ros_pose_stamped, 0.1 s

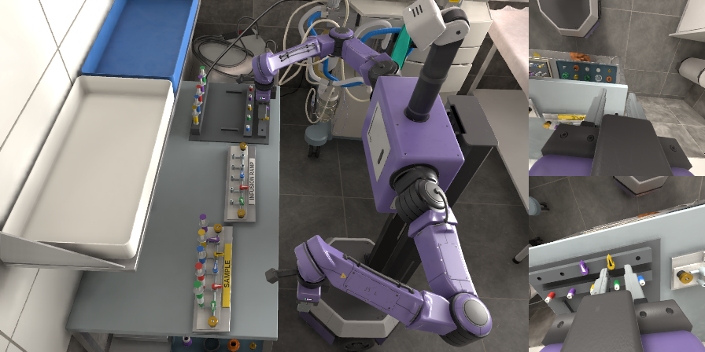R 461 -328 72, 0 0 -100, 7 100 0, 28. L 359 440 162, 0 0 -100, 12 99 0, 38. Camera 496 864 1159, -3 -63 -78, -100 0 4
right_pose: {position: {x: 0.4610, y: -0.3284, z: 0.0717}, orientation: {x: 0.034, y: 0.999, z: 0.002, w: 0.001}}
right_gripper: {position: 0.0283}
left_pose: {position: {x: 0.3590, y: 0.4396, z: 0.1624}, orientation: {x: 0.061, y: 0.998, z: 0.000, w: 0.002}}
left_gripper: {position: 0.0383}

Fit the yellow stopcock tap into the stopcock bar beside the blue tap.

right_pose: {position: {x: 0.4584, y: -0.3407, z: 0.0566}, orientation: {x: 0.015, y: 1.000, z: 0.003, w: 0.001}}
left_pose: {position: {x: 0.3594, y: 0.4400, z: 0.1621}, orientation: {x: 0.061, y: 0.998, z: 0.000, w: 0.002}}
